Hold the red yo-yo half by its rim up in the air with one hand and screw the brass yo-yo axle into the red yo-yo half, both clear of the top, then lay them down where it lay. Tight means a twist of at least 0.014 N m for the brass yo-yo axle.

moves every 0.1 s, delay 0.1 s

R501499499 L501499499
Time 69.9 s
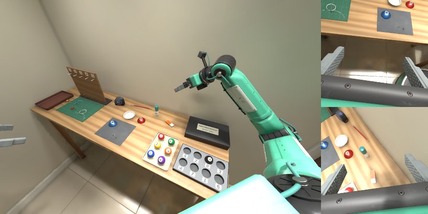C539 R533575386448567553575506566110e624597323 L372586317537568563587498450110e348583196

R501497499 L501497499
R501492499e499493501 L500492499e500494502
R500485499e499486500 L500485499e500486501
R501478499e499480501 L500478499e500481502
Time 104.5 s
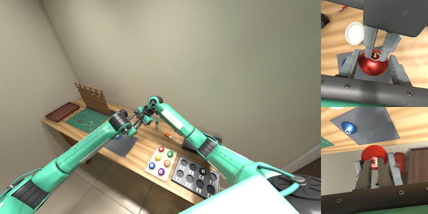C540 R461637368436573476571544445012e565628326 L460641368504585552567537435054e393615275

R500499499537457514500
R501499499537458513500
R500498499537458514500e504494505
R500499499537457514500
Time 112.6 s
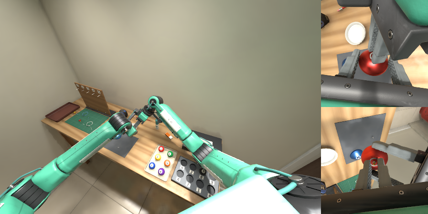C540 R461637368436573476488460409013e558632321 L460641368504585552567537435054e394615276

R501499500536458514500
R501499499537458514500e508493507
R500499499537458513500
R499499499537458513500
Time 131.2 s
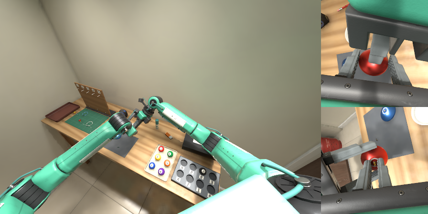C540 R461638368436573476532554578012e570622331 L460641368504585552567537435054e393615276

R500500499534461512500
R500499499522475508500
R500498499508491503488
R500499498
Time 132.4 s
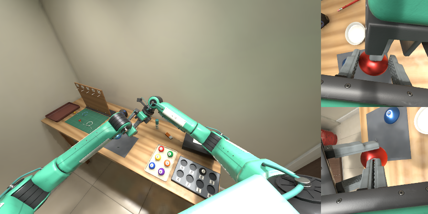C540 R461638368436573476543560568002e570622331 L460641368504585552567537435054e394615276

R500499499463542487500
R500499499463543486500e491507495
R500499499464543486500
R500499498463543486500
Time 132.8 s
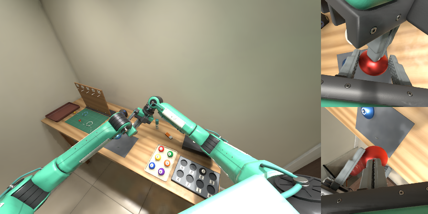C540 R461638368436573476576564490002e568625328 L460641368504585552567537435054e393615276

R500499499463542486500
R500499499463542486500e489506494
R500499499464542486500
R500499498464543486500
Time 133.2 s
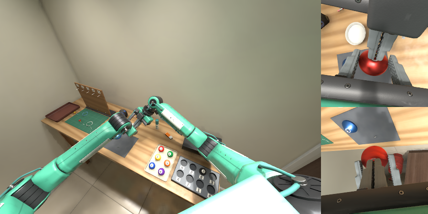C540 R461638368436573476561529426002e565628327 L460641368504585552567537435054e393615275

R500499498463543487500
R500499499463542487500
R500499499466539487510e486507493
R500499499479525492500
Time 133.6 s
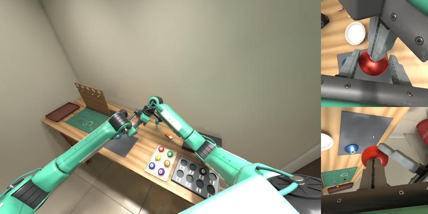C540 R461638368436573476504472404002e561630324 L460641368504585553567537435054e393615275

R500499499492509497500
hold
hold
hold
R500499499516482506500
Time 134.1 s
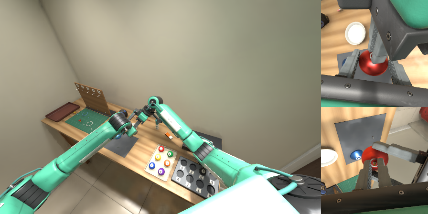C540 R461638368437573476488460409012e559632322 L460641368504585552567537435054e393615276

R500499499531465512500
R500498499537458514500
R500499499537457513500
R500499499537458513500
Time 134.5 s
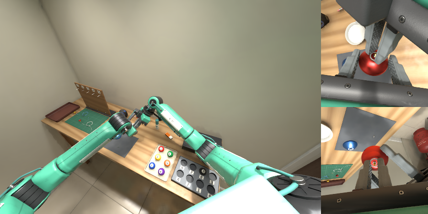C540 R461638368436573476539504408012e564628326 L460641368504585552567537435054e393615276

R500499499537458514500e506494505
R500499498536457514500
R500499498537457514500
R501499500537458514500
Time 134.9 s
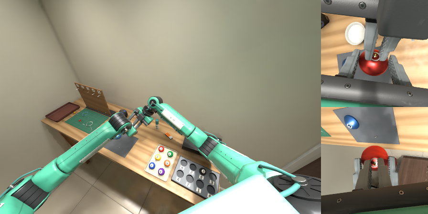C540 R461638368436573476574549455012e566626327 L460641368504585552567537435054e393615276

R501499499537457514500
R500499499538457514500e503495505
R500499499537458513500
R500498499537458513500
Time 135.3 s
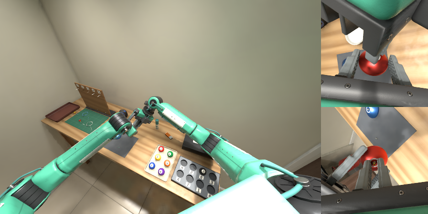C540 R461638368436573476559566546012e570623330 L460641368504585552567537435054e393615275

R500499499537457514500
R500499499536457514500
R500499499534460513500e500497502
R500499499522475508500
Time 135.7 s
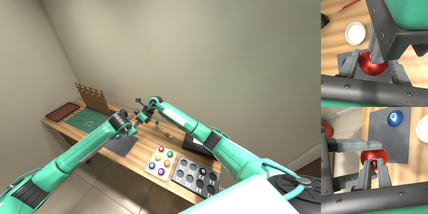C540 R461638368436573476500532595012e571620332 L460641368504585552567537435054e393615276

R500499498508491503488
hold
hold
hold
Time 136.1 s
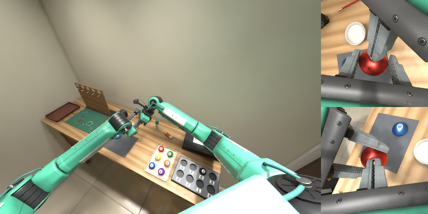C540 R461638368436573476485519597002e572620332 L460641368504585552567537435054e393615276

R500499499498503499500
R500499499485518494500
R500499499471534489500
R500499499465541487500
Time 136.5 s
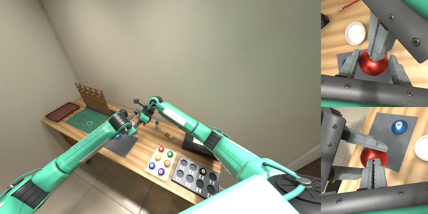C540 R461638368437573476504535594002e571621332 L460641368504585552567537435054e393615276

R500499499464543487500
R500499499464542487500e492507495
R500499499463543487500
R500499499463543486500
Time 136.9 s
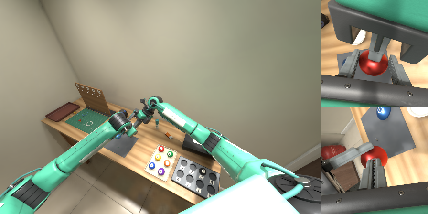C540 R461638368436573476556565551002e570623330 L460641368504585552567537435054e393615276

R500499499463542486500
R500499499463543486500
R500499499464543486500e490508494
R500499499464543487500
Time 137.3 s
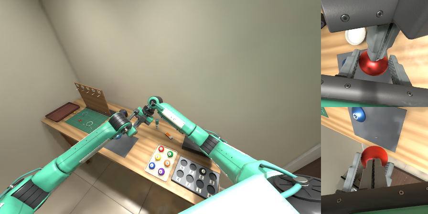C540 R461638368436573476575552459002e566627327 L460641368504585553567537435054e394615275

R500498499463542487500
R500499499463542487500
R500499499464542486500
R500499499463543486500e487507492
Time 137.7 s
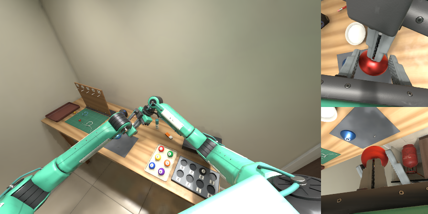C540 R461638368436573476535500406002e563629325 L460641368504585552567537435054e393615276

R500499499466540487510
R500499498479524492500
hold
R500499499499501500500
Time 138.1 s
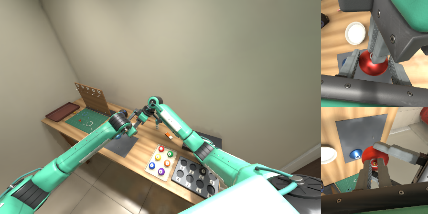C540 R461638368437573476489461409012e560632323 L460641368504585552567537435054e394615276

hold
hold
hold
R500499499515482506500
R501499499531465511500
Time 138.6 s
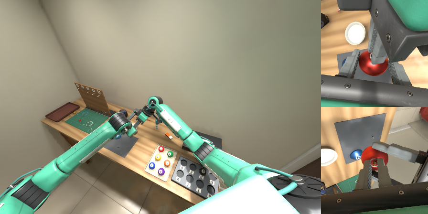C540 R461638368436573476492462408012e560631323 L460641368504585552567537435054e394615276

R501499500537458514500
R501499499537458514500e507493507
R500499498537457514500
R500499499538457513500
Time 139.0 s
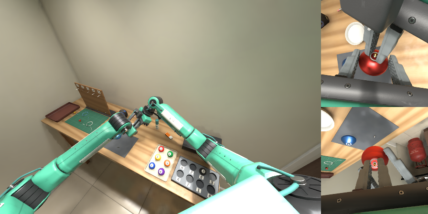C540 R461638368436573476545510412012e564629325 L460641368504585552567537435054e393615275

R500499499537458513500
R500499499536458514500
R500498499536458514500e503495505
R500499499538457514500
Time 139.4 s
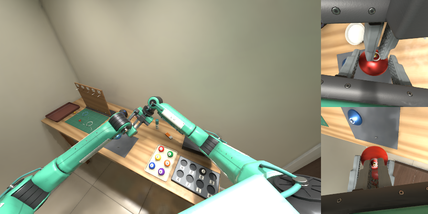C540 R461638368436573476577558474012e568625328 L460641368504585552567537435054e393615275

R500499499537457514500
R501499499537458513500
R500499499537458513500
R500499498537457514500
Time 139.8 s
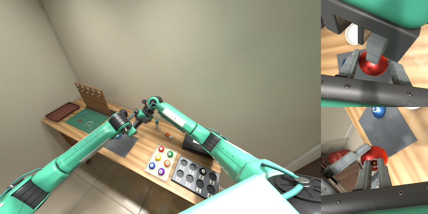C540 R461638368436573476553564555012e570623331 L460641368504585552567537435054e394615276

R500499499536458514500e501496502
R500499499534461513500
R500499499521476508500
R500499499508491503488
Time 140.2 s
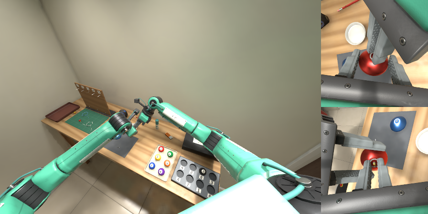C540 R461638368436573476488522597012e572620332 L460641368504585552567537435054e394615275

hold
hold
hold
R500498499497503499500
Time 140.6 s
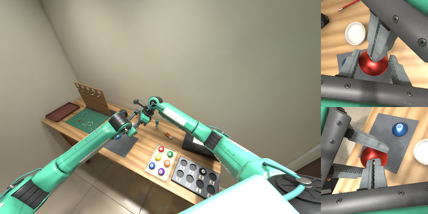C540 R461638368436573476485519597002e572620332 L460641368504585552567537435054e393615275

R500499499485518494500
R500499499471534489500
R500499499464541487500e493507496
R500499499464542487500
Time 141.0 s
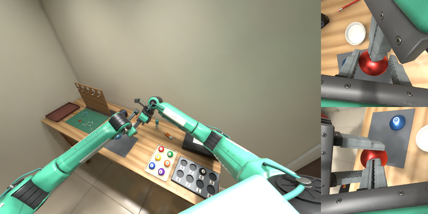C540 R461638368436573476520546586003e571622331 L460641368504585553567537435054e393615275

R500499499464543486500
R500498499463543486500
R500499499463542487500
R500499499464542487500e491507494
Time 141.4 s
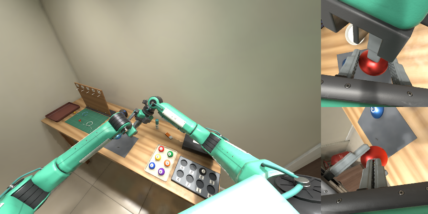C540 R461638368436573476566568531003e569623330 L460641368504585553567537435054e393615276

R500499499463543486500
R500499498463543486500
R500499499463543486500
R500499499463542486500e489507494
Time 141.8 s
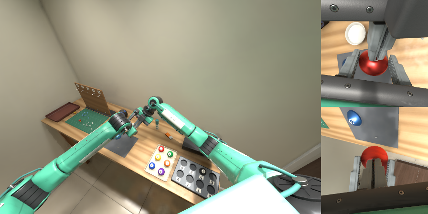C540 R461638368436573476570542441003e566627327 L460641368504585552567537435054e393615275

R500499499463542487500
R500499499463543486500
R500498499464542486500
R500499499466540487510
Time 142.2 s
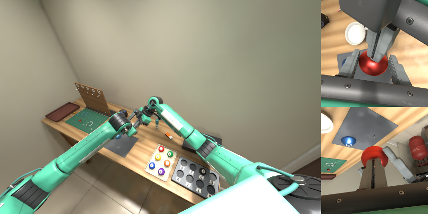C540 R461638368436573476520485403003e562630324 L460641368504585553567537435054e393615275

R500499499478525492500e490505495
hold
R500499499499501500500
hold
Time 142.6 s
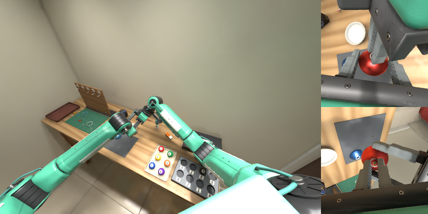C540 R461638368436573475489460409013e559632323 L460641368504585552567537435054e394615276

hold
R500499498516482506500
R500499499531465511500
R501498500537459513500
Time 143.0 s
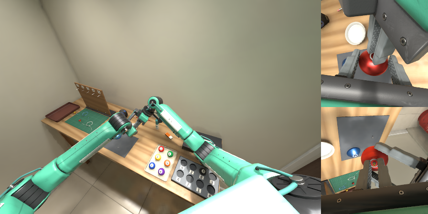C540 R461638368436573476515481403013e562630324 L460641368504585552567537435054e394615276

R501499499537458514500
R500499498537457514500
R500499499537457513500e504493506
R500499499538457514500
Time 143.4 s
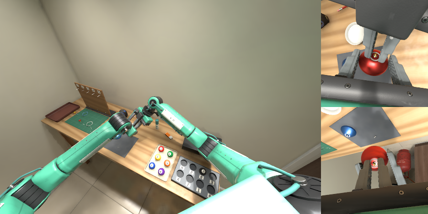C540 R461638368436573476568538437013e566627327 L460641368504585552567537435054e393615275

R500500499537458514500
R500499499537458514500
R500498499537457513500
R500499499537457513500
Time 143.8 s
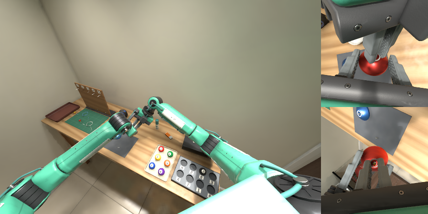C540 R461638368436573476574567506013e568625329 L460641368504585552567537435054e393615275

R500499499537457514500e502496504
R500499499537458514500
R500498499537458514500
R501498499537457514500
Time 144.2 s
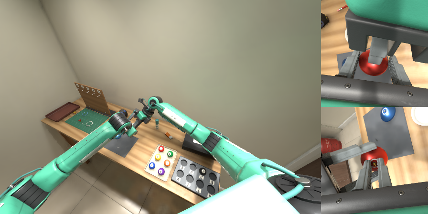C540 R461638368436573476524549584013e571621331 L460641368504585552567537435054e393615276

R501500499534461512500
R500499499521475508500
R499499498507491503487
hold
